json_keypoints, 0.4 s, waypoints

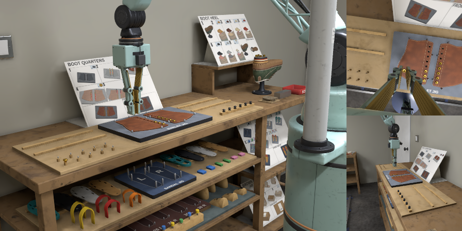R 750 124 108, 0 2 -100, 0 -100 -2, 12. Camera -433 1061 477, 69 -67 -26, -70 -71 -2
{"arm": {"points": [750.5, 122.3, 228.3, 750.3, 140.5, 108.6, 750.2, 108.1, 108.1]}}

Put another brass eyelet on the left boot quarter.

{"arm": {"points": [764.1, 39.1, 210.5, 764.2, 52.4, 90.5, 764.1, 25.7, 90.5]}}
